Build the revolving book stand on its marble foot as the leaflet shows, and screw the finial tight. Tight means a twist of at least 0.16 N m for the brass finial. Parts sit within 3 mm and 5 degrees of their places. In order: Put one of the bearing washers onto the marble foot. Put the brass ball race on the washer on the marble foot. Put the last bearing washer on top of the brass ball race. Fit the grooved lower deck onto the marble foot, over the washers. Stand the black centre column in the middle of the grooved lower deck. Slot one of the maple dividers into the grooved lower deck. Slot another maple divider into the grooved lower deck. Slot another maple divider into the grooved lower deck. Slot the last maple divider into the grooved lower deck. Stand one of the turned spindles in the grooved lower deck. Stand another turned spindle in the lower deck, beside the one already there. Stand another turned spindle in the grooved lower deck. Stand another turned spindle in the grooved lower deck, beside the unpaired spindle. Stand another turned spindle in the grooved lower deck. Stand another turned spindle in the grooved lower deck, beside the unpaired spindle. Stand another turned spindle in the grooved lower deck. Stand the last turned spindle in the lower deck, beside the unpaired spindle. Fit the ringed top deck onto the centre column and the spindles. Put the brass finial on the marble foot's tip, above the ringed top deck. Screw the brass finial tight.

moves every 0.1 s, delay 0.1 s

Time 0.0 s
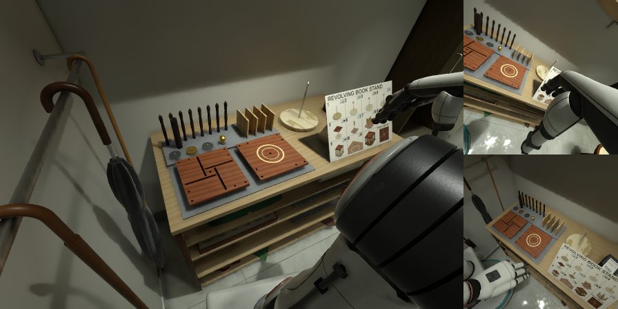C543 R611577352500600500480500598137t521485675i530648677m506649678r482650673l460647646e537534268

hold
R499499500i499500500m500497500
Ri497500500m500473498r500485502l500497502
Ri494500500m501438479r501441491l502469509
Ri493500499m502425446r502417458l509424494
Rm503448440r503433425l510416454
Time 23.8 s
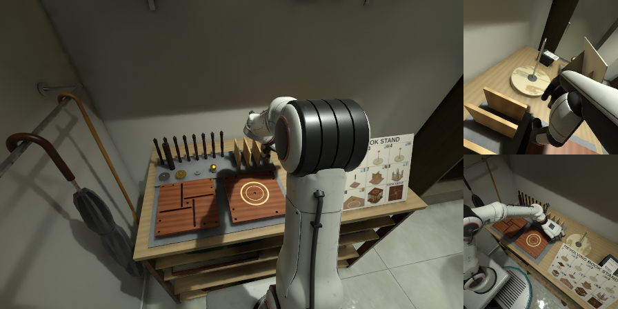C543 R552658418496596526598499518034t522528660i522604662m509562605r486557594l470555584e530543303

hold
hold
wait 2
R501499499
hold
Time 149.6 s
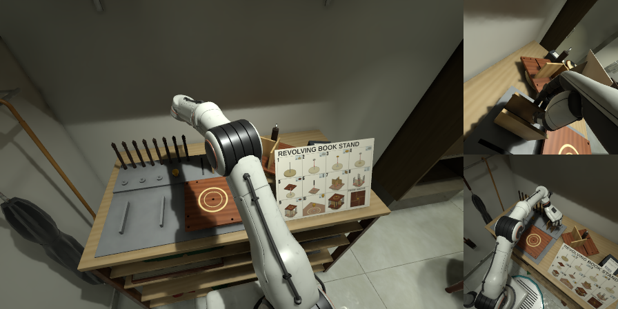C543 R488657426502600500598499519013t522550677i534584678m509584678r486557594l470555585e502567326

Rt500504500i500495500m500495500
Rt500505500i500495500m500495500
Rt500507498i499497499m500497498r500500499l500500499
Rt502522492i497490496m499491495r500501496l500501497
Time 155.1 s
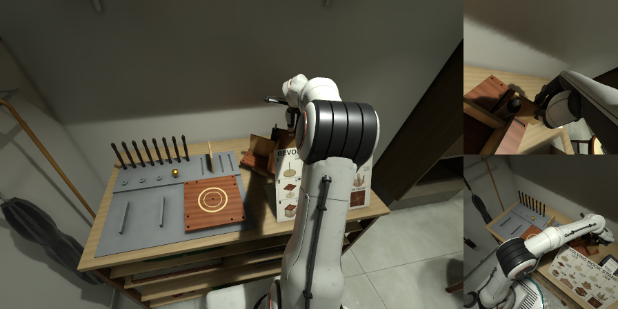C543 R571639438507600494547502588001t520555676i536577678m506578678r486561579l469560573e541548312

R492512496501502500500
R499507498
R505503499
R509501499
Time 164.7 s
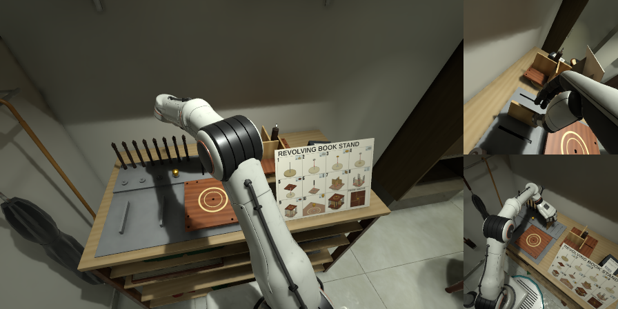C543 R476648423497598517598500519023t521545677i534588678m509589678r486557594l470555584e500559317

hold
R502498500
hold
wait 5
R502507498
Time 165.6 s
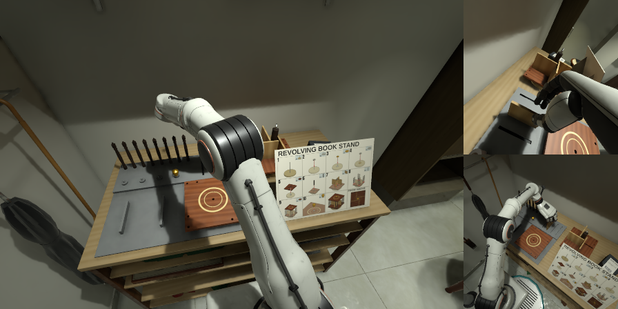C543 R476648424497598517598500519023t521545677i534588678m509589678r486557594l470555584e500559317

R502514498
R501517498
R501515498t500505500i500497500m500496500
R501514499t500507500i500495500m500494500
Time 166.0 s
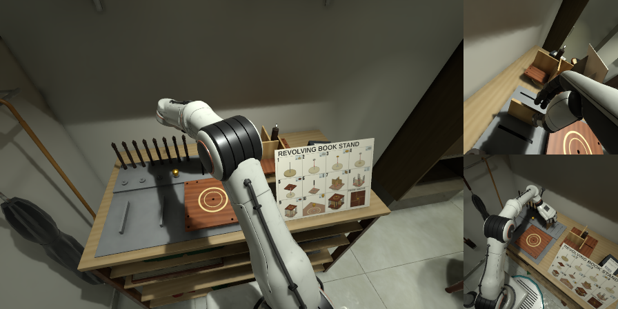C543 R476653423497598517598500519023t521545677i534588678m509589678r486557594l470555584e500560318

R501512499t500507500i500495500m500494500
R501507499t500506500i500494500m500494500
Rt500506500i500495500m500494500
Rt500506500i500494500m500494500
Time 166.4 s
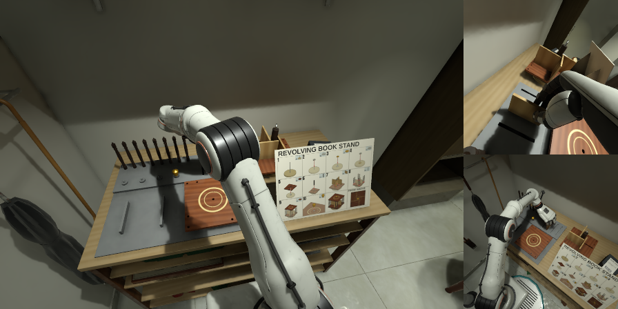C543 R476658423497598517598500519008t521553677i534582678m509581678r486557594l470555584e499561319

Rt500501499i500496500m500500499
Rt502517494i498493497m500492496r500500498l500500499
Rt504532487i497487494m499485492r500500496l500500496
Rt505542480i496481491m498480489r500500496l501501496
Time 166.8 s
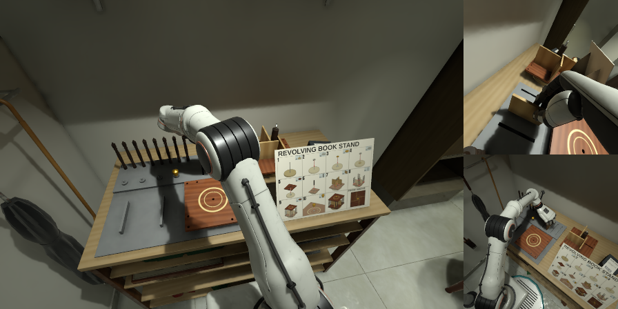C543 R476658423497598517598500519004t521554677i534579679m509579678r486557593l470555584e499561319

Rt505541481r500500496l501501496
Rr500500496l501501496
Rr500501496
Rr500501496l500501497
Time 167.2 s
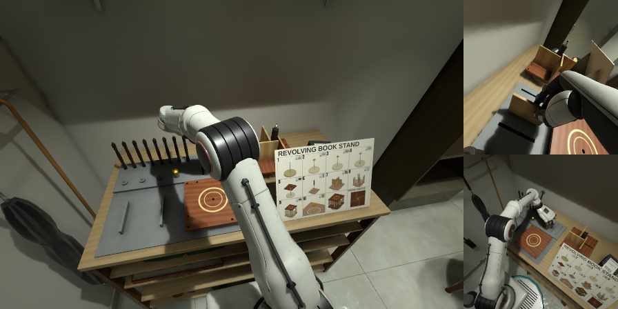C543 R476658423497598517598500519002t521556677i534578678m506578678r486557588l470556579e499561319

Rr500501496l500501497
R501497499
R501491500r499501497l500501497
R501484500500499500500
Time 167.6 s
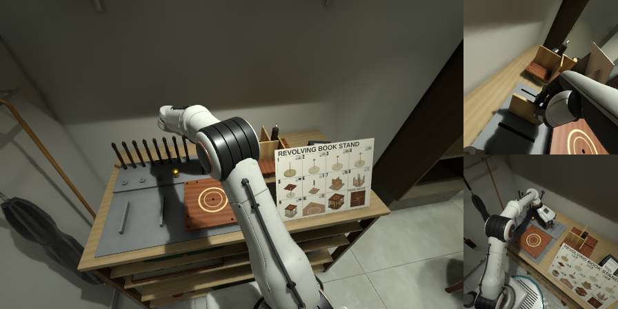C543 R476658423497598517598500519002t521556677i534578678m506578678r486558583l470558575e499561319

R501476499500497500500i495481492r499502498l500501498
R503469500500495500500
R509465503499491500500
R517464508499487500500t505540481i496480491m501481490r500502499
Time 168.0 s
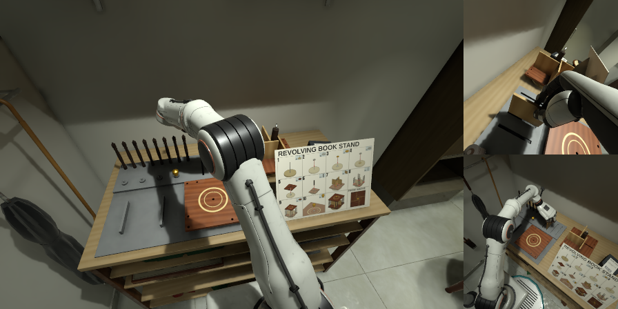C543 R476649423496598517597499523002t521556677i533579678m506578678r485560580l469559572e501558316

R526465514499485500500
R534467518499484500500
R539468521500484500500
R542470521500485500500
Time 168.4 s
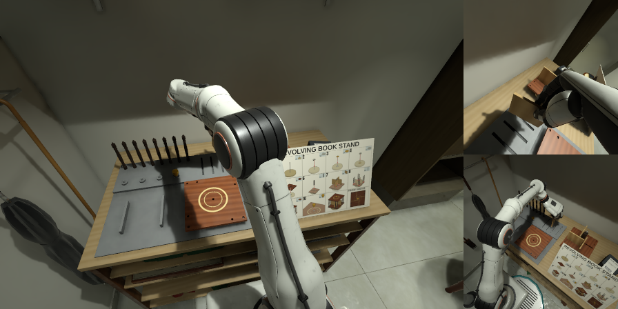C543 R486634429493599513590500544002t521556676i532579678m506578678r486561580l469559572e510551311

R543471521500485500500
R543473520500484500500
R544473520500484500500
R543474519501485500500
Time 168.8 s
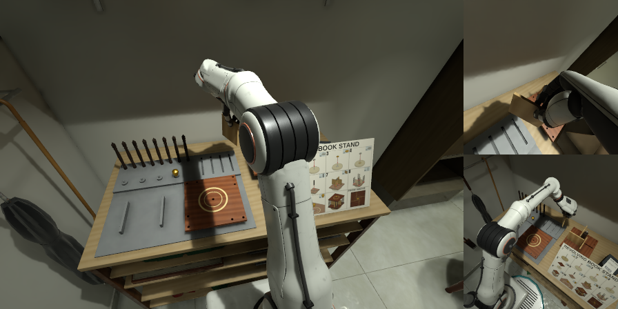C543 R504622438491599510576501565002t521556676i532579678m506578678r486561580l469559572e519547309

R544474519501485500500t504539482i497479491
R545476517500485500500
R547478516500485500500
R548481515501485500500
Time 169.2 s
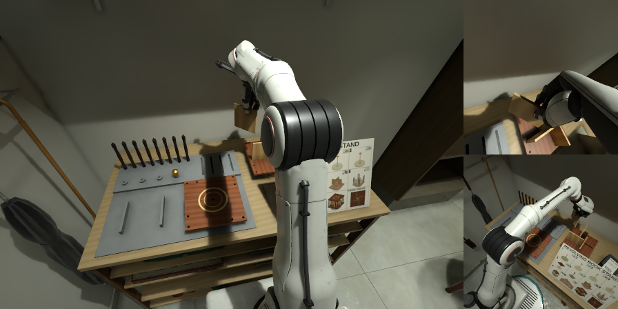C543 R522611447489599506559502581002t521556676i533579678m506578678r486561580l469559572e528547311

R550486514501485499500
R552492512501485499500
R550500510501485500500
R550507508500484500500
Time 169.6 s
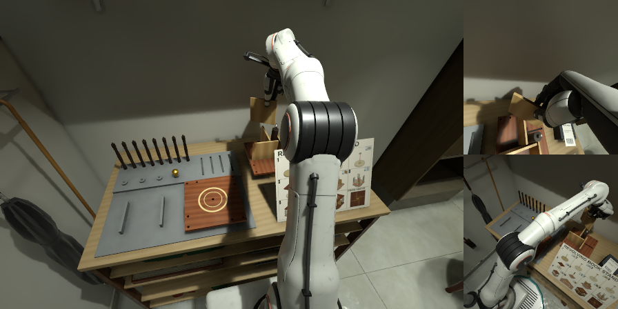C543 R543606453490599503538502593002t521556676i533579678m506578678r486561580l469559572e536550316

R546518506500484500500
R541528503501484500500
R531537499501484500500
R522542495500484500500
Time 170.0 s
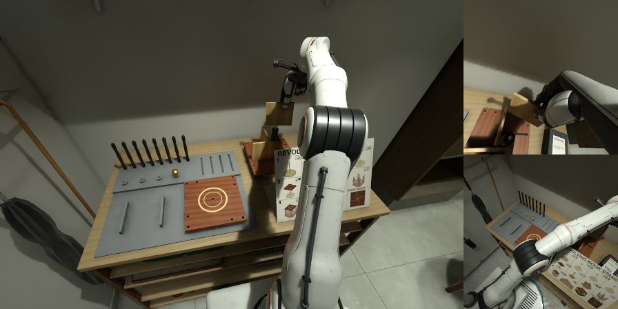C543 R563613456490600499513502599002t521556676i533579678m506578678r486561580l469559572e547556322

R510545493500485500500
R502542491501486500500
R497533491501489500500t503539482
R495522492500493500500
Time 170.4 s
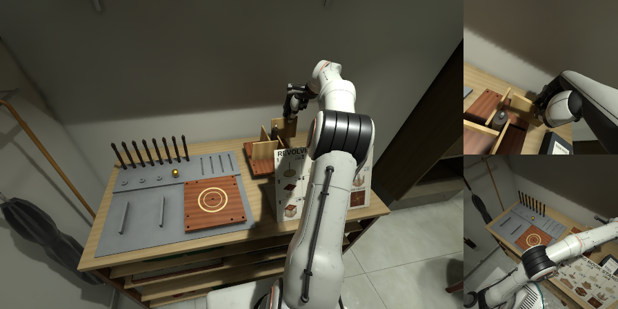C543 R569631453492600497490502599002t521556676i533579678m506578678r486561580l469559572e552560324

R496510495500496500500
hold
hold
hold
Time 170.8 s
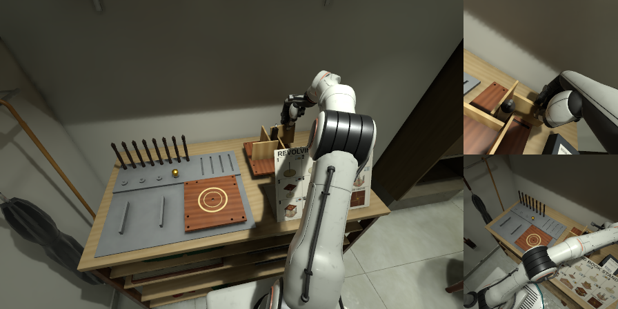C543 R568638452492600497482501598002t520556676i533579678m506578678r486561580l469559572e553560324

hold
hold
R499499499
R498499499
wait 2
R499499498t502539482i496479491
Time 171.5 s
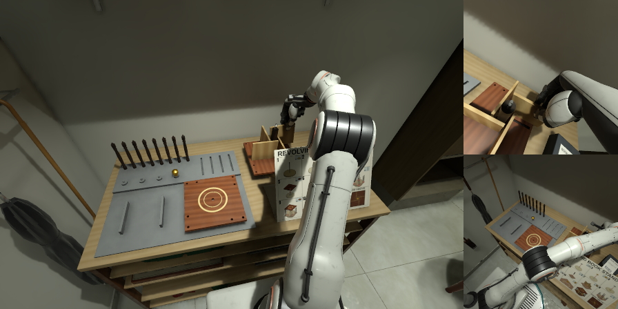C543 R568638452492600497482502598002t520556676i533579678m506578678r486561580l469559572e553560325

hold
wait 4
R497506493
R495513488500499501500
R494514489
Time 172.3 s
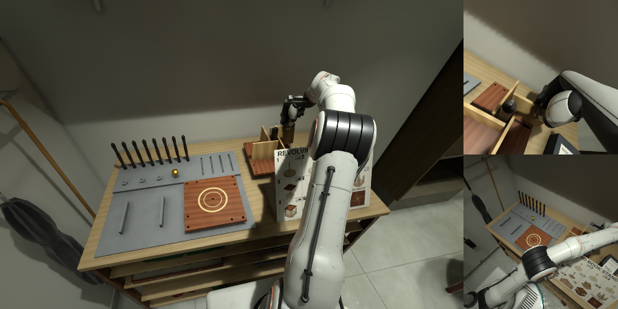C543 R567639451492600497482502598002t520556676i532579678m506578678r486561580l469559572e552559324

R496510494500499501500
R500506499
R506502503
R508501505
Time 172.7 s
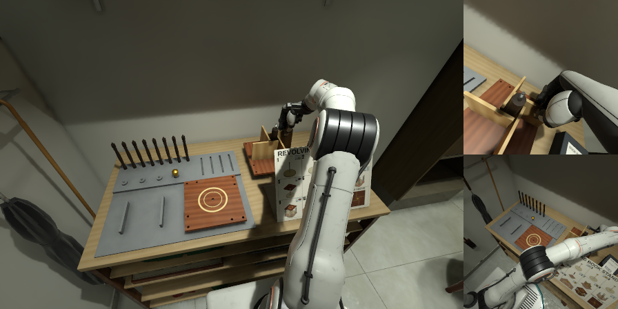C543 R566644448491600497481501598002t520556676i532579678m506579678r486561580l469559572e552558323

R508501504
R503500498502500501500
R498500492504500502500
R494499491504500502500t501539482i497478490
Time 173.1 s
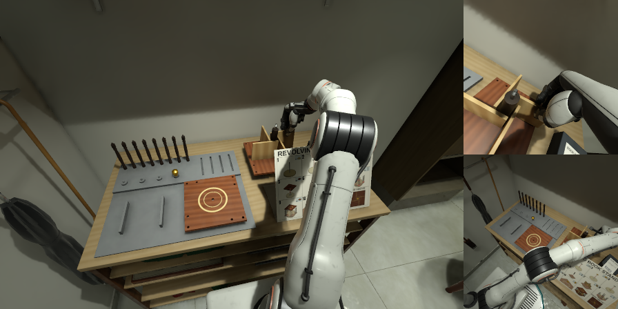C543 R568645450490599497481501598002t520556676i532579678m506579678r486561580l469559572e554560324

R493500492503500502500
R494502495501500503500
R496503497499500504500
R499504499499500504500
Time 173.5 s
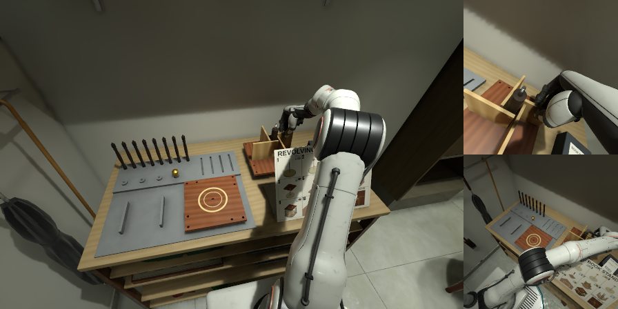C543 R566646447487599502481496598001t520556677i535578678m506579678r486561580l469559572e553557321

R501503499499500503500
R501503499
hold
hold
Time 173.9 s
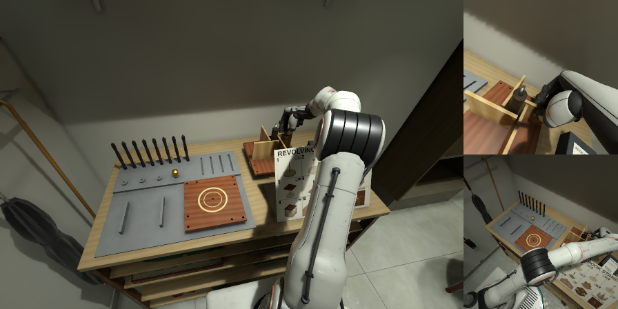C543 R566647447483599501481496598001t520556677i535578678m506579678r486561580l469559572e554558322

hold
R500496498
R500492498
R500488500
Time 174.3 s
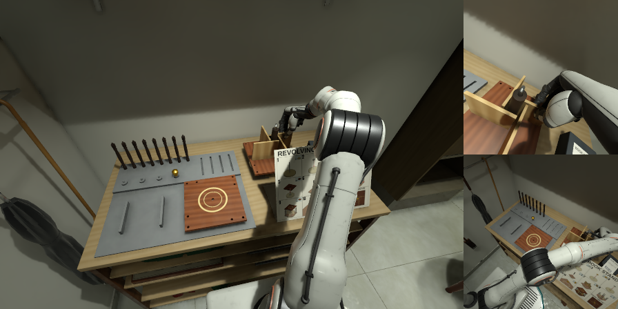C543 R566646447483599501481496598001t520556677i535578678m506579678r486561580l469559572e554558322

R500487502499500499500
R501486505499500497500
R501487508498500495500
R500488509498499495500
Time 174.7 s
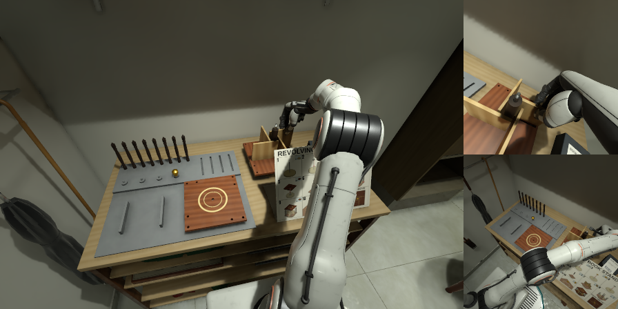C543 R566641449486599499481498598001t519556677i535578677m506579678r486561580l469559572e554558322

R500489508499499496500
R501492503500500497500t502540481i494478490m501481490
hold
hold
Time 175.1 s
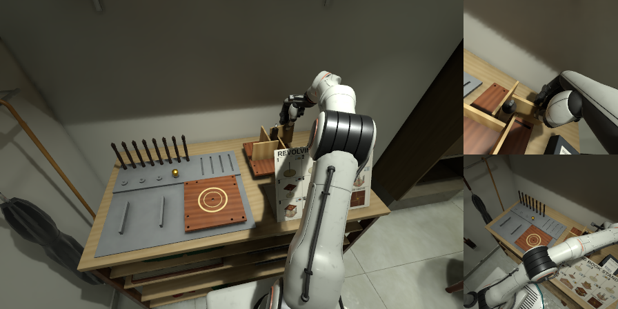C543 R567638452491600497481501598001t520556677i535577677m508579678r486561580l469559572e553560325

Rt503540482m499481491
hold
hold
hold
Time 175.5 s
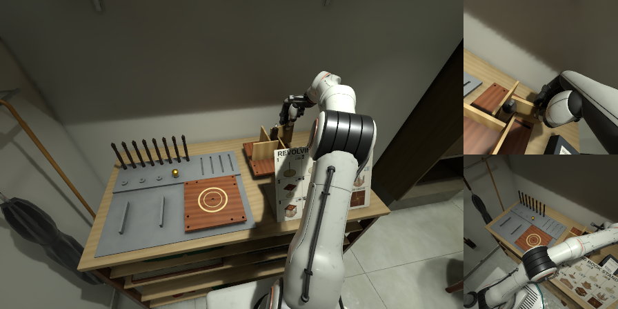C543 R567638452491600497481501598001t520556677i535577677m508580679r486561580l469559572e553560325

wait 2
R497502494503499497500
R494505488506499495500
R492506488506499495500
R494506493503500497500t504540481i493479490m499480490
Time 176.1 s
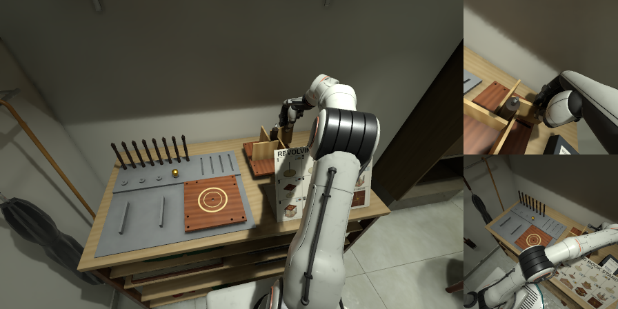C543 R566640450495600502480497598001t520556677i535576677m508580679r486561580l469559572e551556321

R499506499501500499500
R506502503
R509500504
R508500503t507539482i496479491
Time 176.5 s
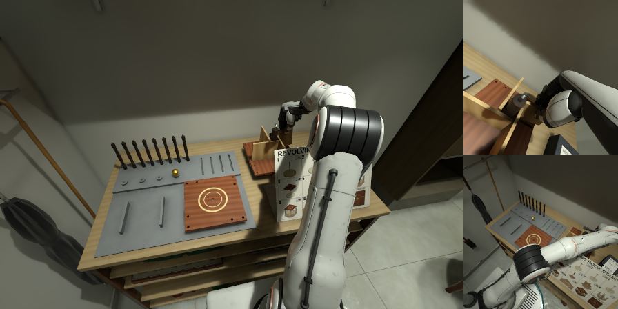C543 R566642449498600505479495598001t518556676i532577677m509580679r486561580l469559572e550554319

R502500498502500501500
R498499493504500502500
R495500490503500502500
R494502492502500503500
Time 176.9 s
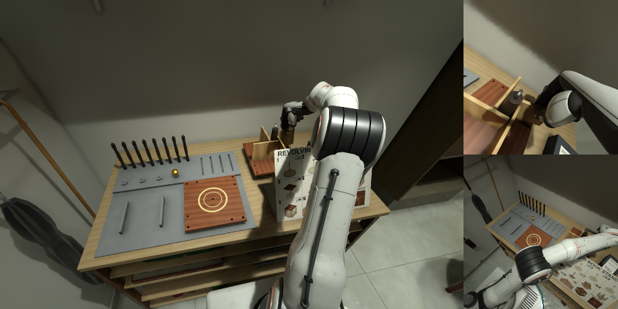C543 R567642449496600507479492598001t518556676i531577678m509580679r486561580l469559572e551554319

R495502495501500503500
R497502497500500503500
R499503499499500503500
R501505499499500503500
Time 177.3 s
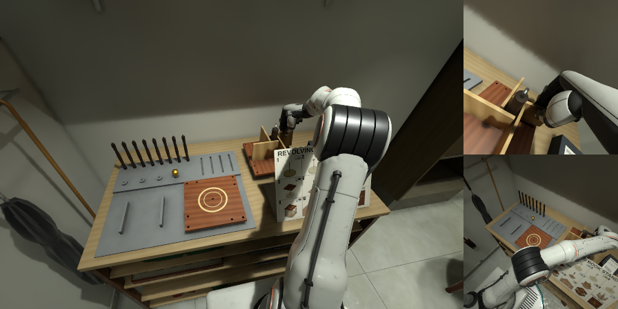C543 R565643447492599509480489597001t518556676i530578678m509579678r486561580l469559572e551553317

R502503499
R501499499500500501500t509539482i498479491
hold
hold
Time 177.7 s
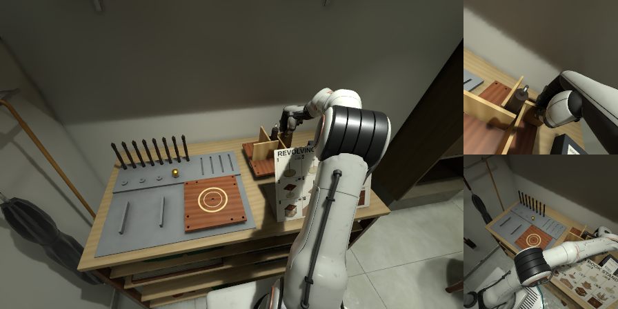C543 R566645447489599508480490598002t518556676i531578678m509579678r486561580l469559572e552554318

R501500500
R503502500500500501500t506530488i498484493m499485493
Rt502511497i500494498m500495498
Rt500499500i500501500m500501500
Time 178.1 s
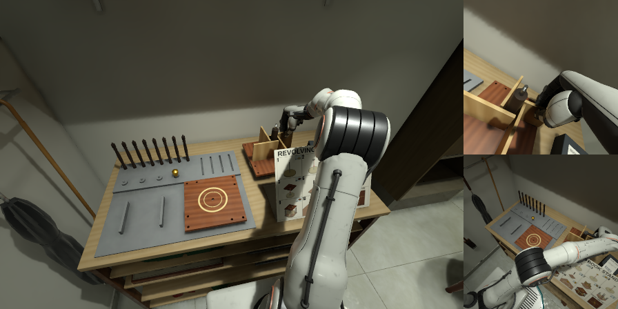C543 R566646448488599508481490598002t518556676i531578678m509579679r486561580l469559572e553555319

Rt500499500
Rt500499500i499502500m500502500
Rt500499500i499502500m500502500
Rt501494499i500506500m500505499r500499502l500499502
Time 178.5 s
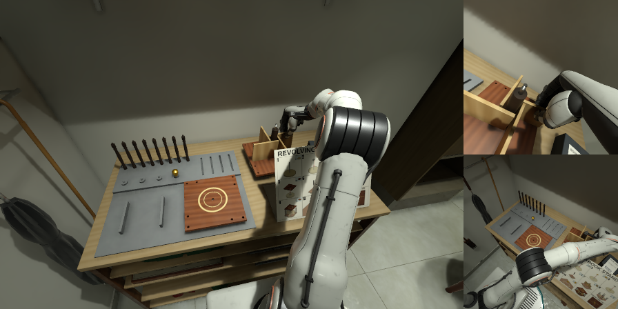C543 R567646448488599508481490598007t518553677i531580678m509581679r486561580l469559572e553555319

Rt502494499i501505500m500504499r500500505
R500499499t502496500i502503500m500502500r500497508l501498507
Rt502499500i502499500m500499500r500499504l501499505
Rr500496506l502497505
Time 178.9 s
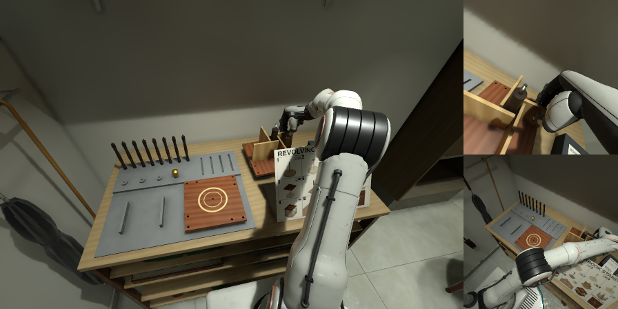C543 R567646448488599508480490598017t520548676i532586678m509586678r486560585l469557576e553555319

Rt501501500i501499500r500497505l501498504
Rl501498504
Rr500500503
Rr500501502l500501502
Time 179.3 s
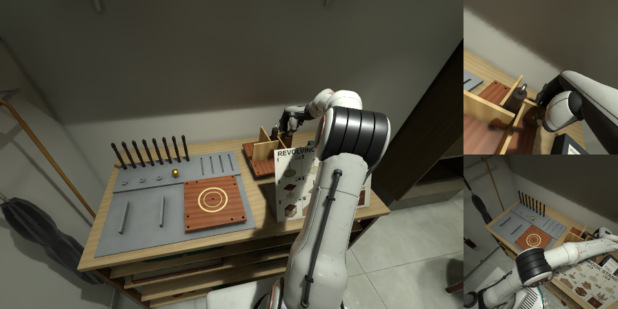C543 R567646448488599508481490598015t521548676i534584678m509585678r486556592l470554583e553555319

hold
Rl500501501
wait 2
R499499500498498499500
R499499502496497499500t500502500i500497500m500497500
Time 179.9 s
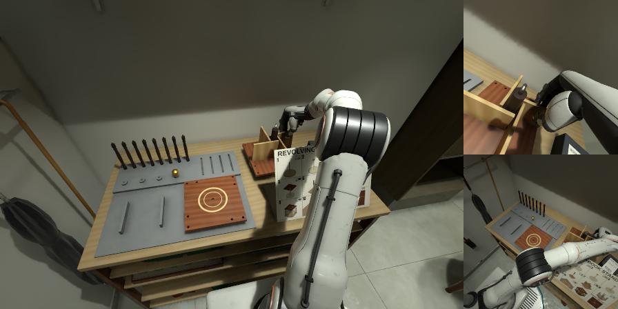C543 R567646448488599507480490598015t521548676i534584678m509585678r486557594l470555584e553555319

R499499503496497499500t500504500i500495500m500494500
R499499502497497499500t500504500i500495500
R499498501498498499500t500504500i500494500m500494500
Rt500499500i500494500m500494500
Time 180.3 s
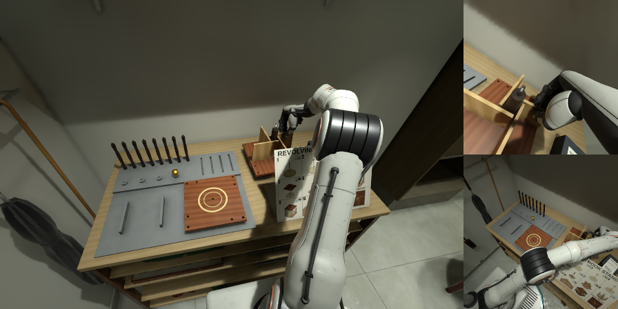C543 R566646449490599501475496597007t521552677i534579678m509579678r486557594l470555584e553558322

Rt500506498i499497499m499496498
Rt502523492i498492496m499491495r500501497l501501497
Rt504538484i496486493m499486491r500500496l501501496
Rt505540482i496482492m499483490r500500496
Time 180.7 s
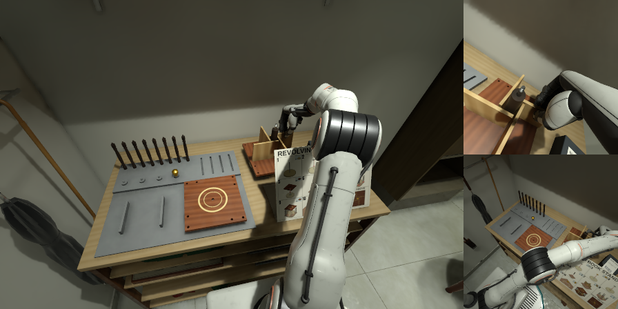C543 R566646449490599501475497597003t521553676i534577678m509577678r486557592l470556582e553558323

Ri496481492m498482490r500500496l501501496
Rr500500496
Rr500501496l500501497
Rr500501496l500501497
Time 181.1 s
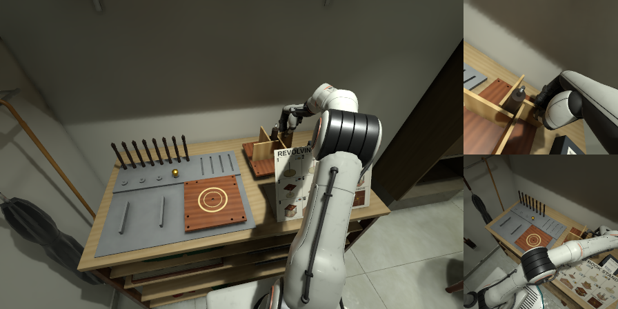C543 R566646449490599501475497597002t522554676i534577678m509577678r486557587l470557578e553558323

R500499499500500501500
R501497499499500503500r499501496l500501497
R502496499498500504500
R498497499499500503500
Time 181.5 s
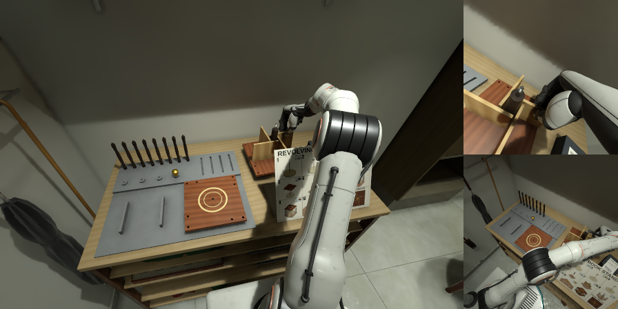C543 R567645449487599500476497597002t522554676i534577678m509577678r486558582l469559574e554559323

R494499498500500502500r500502498l500501498
R493501497500500502500
R497502498499500502500
R500502499499500502500
